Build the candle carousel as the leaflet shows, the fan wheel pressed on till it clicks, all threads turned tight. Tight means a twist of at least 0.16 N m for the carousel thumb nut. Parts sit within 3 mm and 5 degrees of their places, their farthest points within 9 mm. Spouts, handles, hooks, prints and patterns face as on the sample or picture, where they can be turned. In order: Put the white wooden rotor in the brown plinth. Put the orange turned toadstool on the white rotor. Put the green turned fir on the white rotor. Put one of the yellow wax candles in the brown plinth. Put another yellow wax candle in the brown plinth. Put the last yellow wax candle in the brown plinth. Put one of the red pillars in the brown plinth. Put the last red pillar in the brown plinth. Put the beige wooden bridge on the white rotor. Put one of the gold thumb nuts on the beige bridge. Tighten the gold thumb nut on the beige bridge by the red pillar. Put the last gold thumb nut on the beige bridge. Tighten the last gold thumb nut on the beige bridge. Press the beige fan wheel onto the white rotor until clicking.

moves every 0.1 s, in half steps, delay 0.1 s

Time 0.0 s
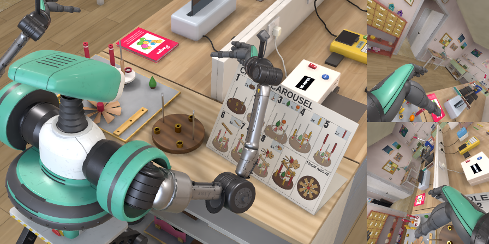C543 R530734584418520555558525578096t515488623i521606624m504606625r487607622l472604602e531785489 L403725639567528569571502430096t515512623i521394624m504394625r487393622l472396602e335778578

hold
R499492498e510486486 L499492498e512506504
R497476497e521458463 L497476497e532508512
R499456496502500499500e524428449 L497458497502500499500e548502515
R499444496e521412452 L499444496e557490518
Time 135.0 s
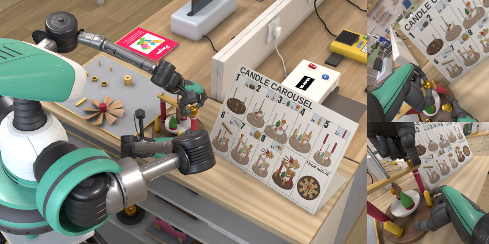C543 R491812566514565575598499482049t522504625i520592626m506544572r490540565l479539559e505738482 L506784572500600501414500450009t518470606i518436607m506456566r490460559l478459553e406721591

L506504501499602498500m500499497l500499498e465502515
L506502501500594500500r500499498
L506502501498588501500
L504502500498588501500
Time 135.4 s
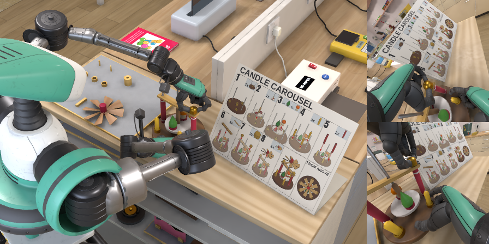C543 R491812566515565575598499482049t523504625i520592626m506544572r490540565l479539559e505738483 L506784572500600501401500513010t518470607i518436607m506455563r490458556l478458551e401724593

L504502500497588499500r499498499e524566492
L504502500500596500500
L504502500500604500500
L503502498500612500500
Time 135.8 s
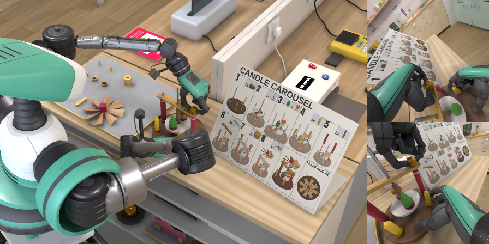C543 R491812566515565575598499482049t523504625i520592626m506544572r490540565l479539559e505738483 L507784572500600501429499571010t518470607i518436607m506455563r490457556l478458551e409734589

L503502498500614500500
L501502497500584500500
L501502497500542500500
L500502500
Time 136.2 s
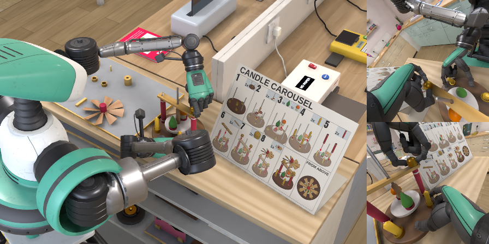C543 R491812566515565575598499482049t522503625i520591626m506544572r490540565l479539559e505738483 L507784571501600500479501598010t517471607i518436607m506455563r490457556l478458551e425736579

hold
hold
L501502502503496501500t501493497i501506497
L502502503503490501500t500498499i500502499
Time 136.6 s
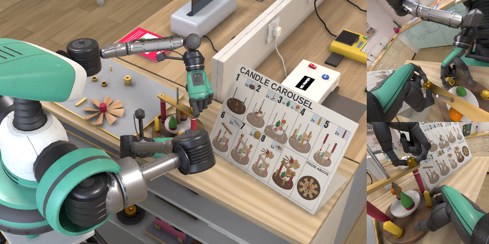C543 R491812566515565574598498482049t522503625i519591626m506544572r490540565l479539559e505738483 L507784571501600499479501598010t517471607i518436608m506455563r490457556l478458551e425736578

L502502503503482501500t500501500i500499500
L502502503503472501500t500502500i500498500
L501502506503440501500t500503500i500498500e435498548
L501502506501408502500t500503500i500497500
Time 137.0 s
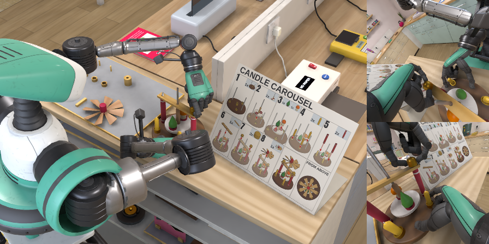C543 R491812566515565575598498482049t522503625i519591626m506544572r490540565l479539559e505738483 L507784571500600501465500594012t516472607i518434608m506455563r490457556l478458551e422736581

L500502507500392500500t500505500i499495500m500501503r500501502l500501501e406482557
L500502504501392497500t500503500i499496500m500501507r501504503l500500503
L500502504501400497500m500502507r500501505l500501503
L501500502499408498500m500501507r500501503l501502506
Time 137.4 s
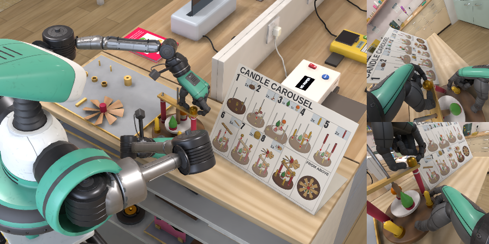C543 R491812566515565575598499482049t522504625i520592626m506544572r490540565l479539559e505738482 L506784572500600501409499540019t516477607i517430608m506457569r490460559l478459554e403732592

L502500503499410498500m500500505r500500507
L502502503499408498500r500501505
L502502503500404500500m500499502r500500504
L501502502500398500500r500500502l500500502
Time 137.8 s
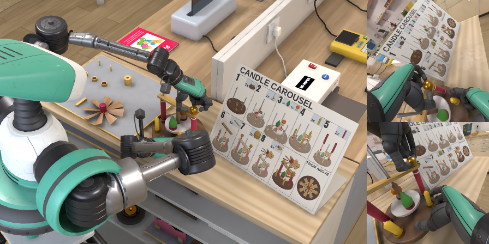C543 R491812566515565575598499482049t522504625i520592626m506544572r490540565l479539559e505738482 L506784572500600500402500479019t516477607i517429608m506457574r490460565l478461558e401726593

L501500502500390500500
L502502503500384500500e569494466
L501502502500384500500
L501502502501384502500
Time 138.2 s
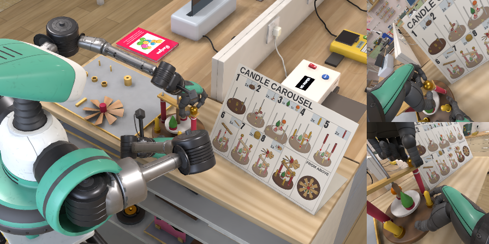C543 R491812566514565575598499482049t522504625i520592626m506544572r490540565l479539559e505738483 L506784572502600500444501417019t516477607i517429608m506456574r490460566l478461560e414725587

L500502500499384503500e590512436
L502502499499382503500
L501502497499384503500e583514422
L500504496499384503500e576504414
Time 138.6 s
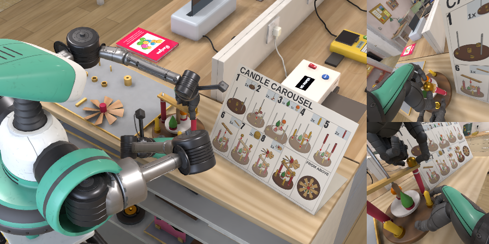C543 R491812566515565575598499482049t523504625i520592626m506544572r490540565l479539559e505738483 L506784572502600500521500402019t516477607i517429608m506456574r490460566l478461560e430728574

L501500497499388503500
L502498499501420502500
L500504500498464501500
L501504502500492500500
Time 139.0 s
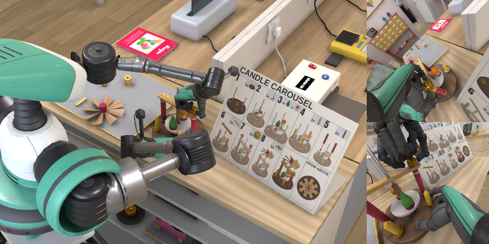C543 R491812566514565575598499482049t523504625i520592626m506544572r490540565l479539559e505738483 L506784571501600501569500427019t516477607i517429608m506456574r490460566l478461560e439729562

hold
hold
L504500502500504500500t501495500i501504500
L504500502498510501500t501490500i501510500
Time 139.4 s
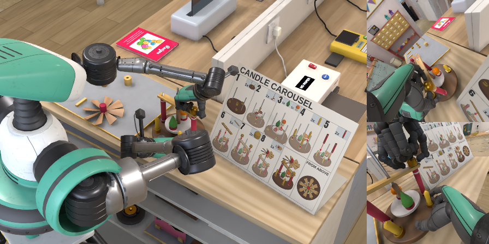C543 R491812566514565575598499482049t523504625i520592626m506544572r490540565l479539559e505738483 L505784571501600501569500427018t517476607i517430608m506456574r490460566l478461560e439730561

L502500503498520501500t501494500i500501500
L502502503500534500500t500497498i500502498m500500499r500500498l501500498e482486528
L501502506500564500500t500495497i501504497m500500497r500500497
L500502507500594500500t500492496i501508496r500500497l501500497
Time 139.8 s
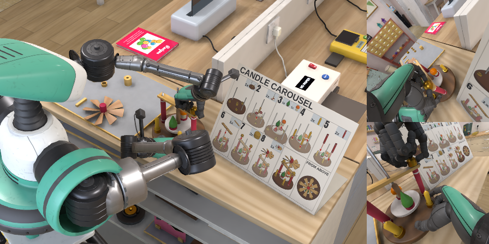C543 R491812566514565575598499482049t522504625i520592626m506544572r490540565l479539559e505738483 L506784571501600501549500413011t517471606i518435606m506456573r490460565l479461558e436727567

L500502507500610500500m500500497r500500497l501500497e433470578
L501502506500614500500t501489496i501509497m500500497r500500497
L501502506498614501500m500500497r500500497l501499498
L503502505498614501500m500500497r500500497l500500498e418482561
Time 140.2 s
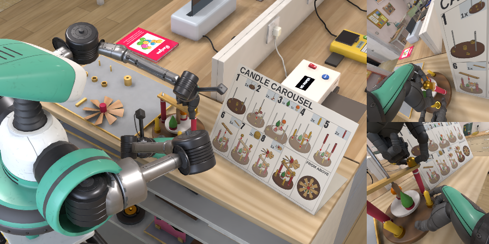C543 R491812566514565575598499482049t523504625i520592626m506544572r490540565l479539559e505738482 L506784572501600501475501403010t517471606i518436607m506456569r490460561l479461555e422723581

L503502505500614500500m500500497l500500498
L505504504500614500500m500500497r500499497l500500498
L505504504498614501500m500500497l500499498e429510537
L504504502498610501500
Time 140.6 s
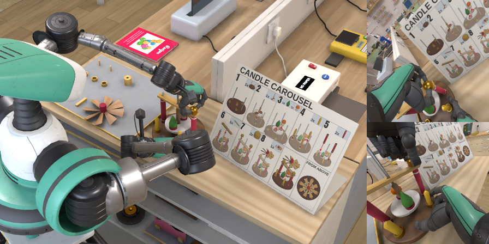C543 R491812566514565575598499482049t523504625i520592626m506544572r490540565l479539559e505738482 L506784572500600501414500449009t517470607i518436607m506456565r490459558l479460553e406722591

L504504502499602498500m500499498r499499498l500499499e457504518
L506504501499594498500
L506504501499590498500
L504502500497588499500m500500499r500498499l500499499
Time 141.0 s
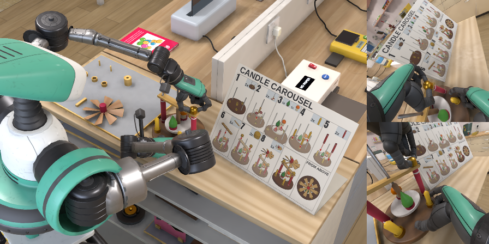C543 R491812566515565575598499482049t523504625i520592626m506544572r490540565l479539559e505738483 L506784572500600501400500506010t517470607i518436607m506455563r490458557l478459552e401723593

L504502500498588501500e525560491
L504502500498596501500
L504504500500606500500
L503504498500612500500
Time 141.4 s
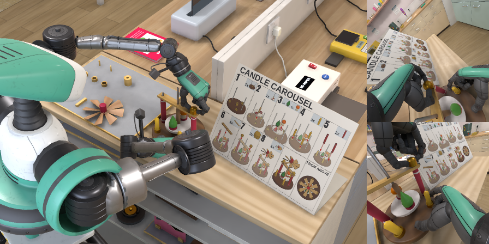C543 R491812566515565575598499482049t523504625i520592626m506544572r490540565l479539559e505738483 L507784572500600501430499571010t517470607i518436607m506455563r490457556l478458551e409735589

L503502498500612500500
L503502498500584500500
L502502499500542500500
hold
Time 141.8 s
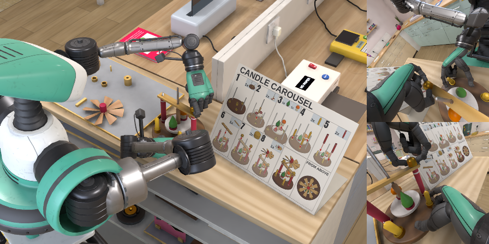C543 R491812566515565575598499482049t523503625i520592626m506544572r490540565l479539559e505738483 L507784571501600500478500597010t517471607i518436607m506455563r490457556l478458551e424736580

hold
L501502502503496501500t502490496i501508497
L501502502503490501500t501495498i501504498
L501502502501482502500t500501500i500499500
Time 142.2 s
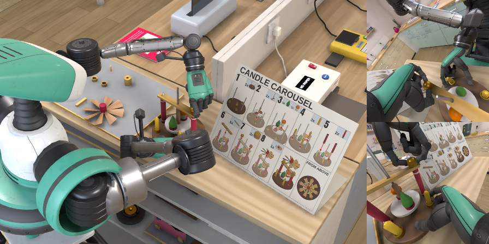C543 R491812566515565575598498482049t523503625i520592626m506544572r490540565l479539559e505738483 L507784571501600500477500597010t517471607i518436607m506455563r490457556l478458551e424736579

L502502503500472500500
L503502505503440501500t500502500i500498500e437498547
L503504505503408501500t500503500i500498500
L500502504500392500500t500505501i499496500
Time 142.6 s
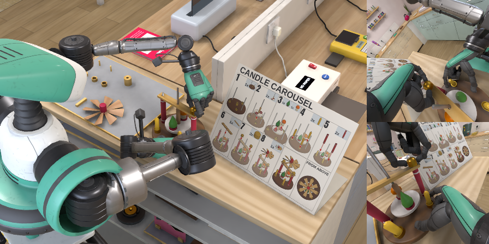C543 R491812566515565575598499482049t523504625i520592626m506544572r490540565l479539559e505738483 L507784572500600501443499582013t516473607i518434607m506455563r490457556l478458551e414736587

L499502506499392498500t500504500i499496500m500501505r500502504l500502504e416470543
L500500504501398497500m500502507r500501503l500501503
L502500503501406497500m500502508r500502507l501502506
L501502502499410498500m500500506r500500504l501500503
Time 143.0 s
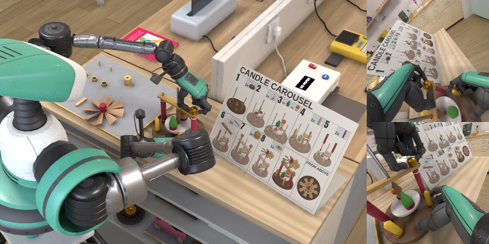C543 R491812566515565575598499482049t523504625i520592626m506544572r490540565l479539559e505738482 L507784572500600501406500533018t516477607i517430607m506457568r490458559l478460554e403731592

L502502503497408499500m500499505r500500504l500500503e500480500
L502502503500404500500r500500502l500500502
L502500503500398500500r500500502
L501500502500390500500
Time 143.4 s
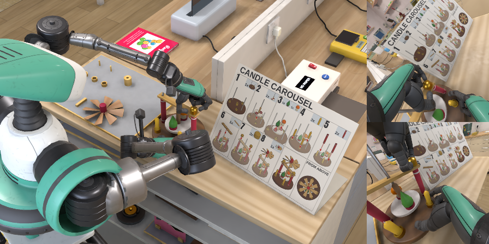C543 R491812566515565575598499482049t523504625i520592626m506544572r490540565l479539559e505738482 L506784572501600500408501462019t516477607i517430607m506456574r490459564l478460558e403726592

L501500502500386500500r500500502l501500501e570492465
L501502502501384502500r500501501
L502500503501384502500r500501501
L500504500499382503500e592516435
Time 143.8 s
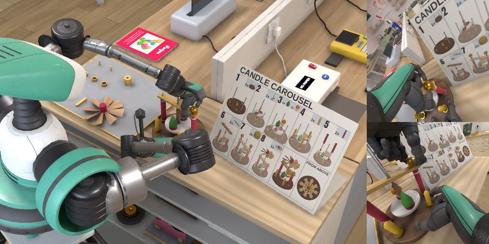C543 R491812566515565575598499482049t523504625i520592626m506544572r490540565l479539559e505738483 L506784572502600500462501408019t516477607i517430607m506456574r490459566l479460559e418726584

L502502499501384502500
L501504497499384503500e583512422
L501502497499384503500e576500414
L501500497499386503500
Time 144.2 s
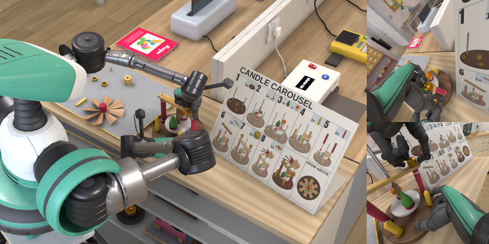C543 R491812566515565575598499482049t523504625i520592626m506544572r490540565l479539559e505738483 L506784572501600501540500408019t516477607i517430607m506456574r490460566l479460559e434728570

L501500497501420502500
L499504498498464501500
hold
hold
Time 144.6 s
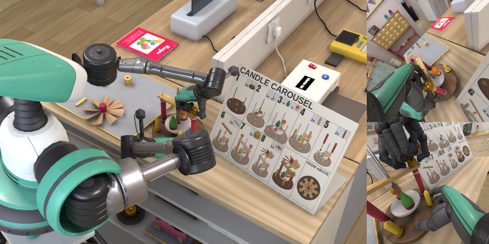C543 R491812566514565575598499482049t523504625i520592626m506544572r490540565l479539559e505738483 L506784571501600501569500428019t516477607i517430607m506456574r490460566l479460559e440730561

hold
L504502502500504500500t501495499i500504500e498490501
L504500502500510500500t501489500i501510501
L504500502500520500500t501495500i500501500
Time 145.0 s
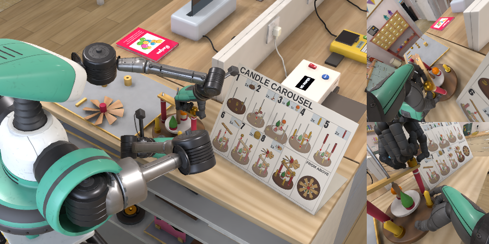C543 R491812566514565575598499482049t522504625i520592626m506544572r490540565l479539559e505738483 L506784571501600501567500426013t517473607i517434608m506456574r490460566l479460559e439729562

L502502503501534502500t500497498i500502498m500500498r500500499l500500499
L501502506500564500500t501495496i501504496m500500497r500500497l500500497
L501502506498592501500t501491496i502508496m500500497
L500502507498610501500i501507497m500500497r500500497e433470578
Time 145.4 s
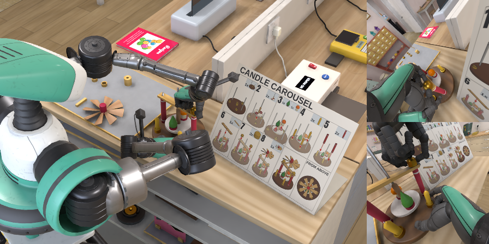C543 R491812566514565575598499482049t523504625i520592626m506544572r490540565l479539559e505738483 L506784571501600501541500409010t518471605i518435606m506456572r490460564l479460557e436727567

L501500506500614500500t500490496i501509497m500500497r500500497l501499498
L503502505500614500500m500500497l501499498e422478568
L504502507500612500500t500490496m500500497r500500497l501499498
L503502505498614501500t501489496m500500497r500500497l500500498e418492554
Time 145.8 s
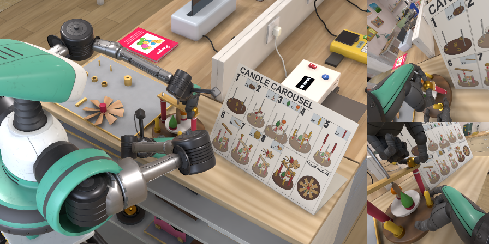C543 R491812566514565575598499482049t523504625i520592626m506544572r490540565l479539559e505738482 L506784572501600501456501410010t518471606i518436607m507456568r490460560l479459554e418722584

L505502504498614501500m500500497l500500498
L505502504497612499500m500500497r500499497l500500498e425504538
L506504501497608499500
L506504501497602499500e465502515
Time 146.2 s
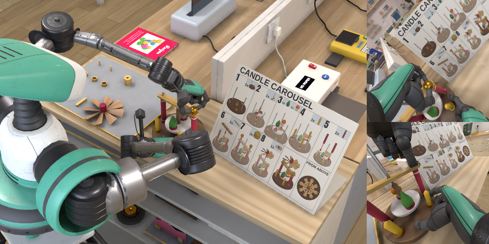C543 R491812566514565575598499482049t523504625i520592626m506544572r490540565l479539559e505738482 L506784572500600501409501458009t518470606i518435607m507456565r490459557l479459552e406722591

L506504501497594499500i502510496m500499498r499499499l500499499
L506504501499588498500
L504502500500586500500
L506502499500588500500t500490496r500498499e527562490
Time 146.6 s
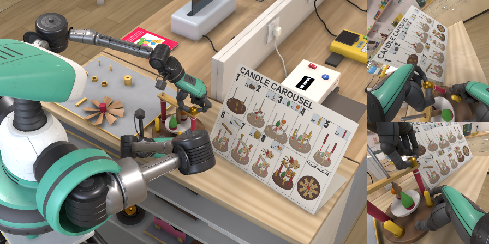C543 R491812566515565575598499482049t523504625i520592626m506544572r490540565l479539559e505738483 L507784572501600501404500528010t518470606i518435607m507455562r490458556l478458551e402726593

L506502499498596501500
L504504500498606501500
L503504498500612500500
L503504498500612500500
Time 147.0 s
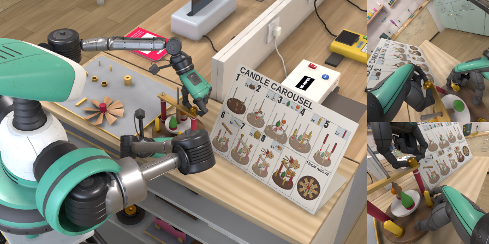C543 R491812566515565575598499482049t523504625i520592626m506544572r490540565l479539559e505738483 L507784572500600501445500583010t517470607i518435607m507455562r490457556l478458551e414736586

L501502497500584500500
L502502499500542500500
hold
hold
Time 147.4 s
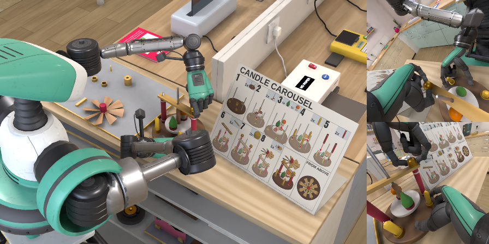C543 R491812566515565575598498482049t523503625i520592626m506544572r490540565l479539559e505738483 L507784571501600500479501598010t517471606i518436607m507455562r490457556l478458551e425736578

L501502502503496501500t501490496i501509496
L501502502503490501500t501496498i501504498
L502502503501484502500t500501500i501500500
L502502503501472502500i500499500
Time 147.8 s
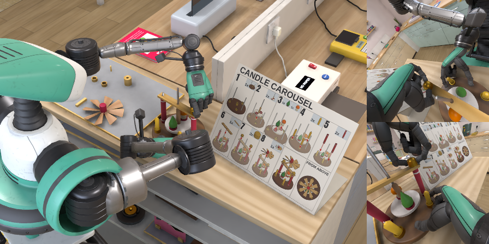C543 R491812566515565575598498482049t523504625i519592626m506544572r490540565l479539559e505738483 L507784571501600500476500597010t517471607i518436607m507455562r490457556l478458551e424736579

L503502505503440501500t500502500i500498500e437498547
L501504506503408501500t500502500i499497500
L499502506500392500500t500504500i500496500
L500502504499392498500t500504500i499496500m500501505r500502504l500502504e421472543
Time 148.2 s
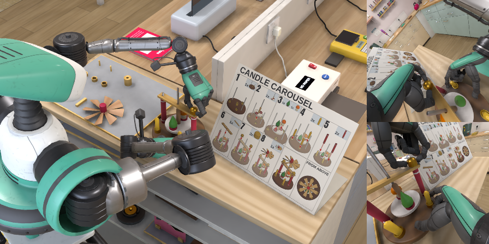C543 R491812566515565575598498482049t523504625i520592626m506544572r490540565l479539559e505738483 L507785572499600501428499570015t516474607i518432607m507455562r490457556l478458551e409736589

L502500503501400497500m500501506l500501503
L502500503501406497500m500499507r500502507l501502506
L501502502499410498500m500500506
L502502503497408499500m500500505l500500503
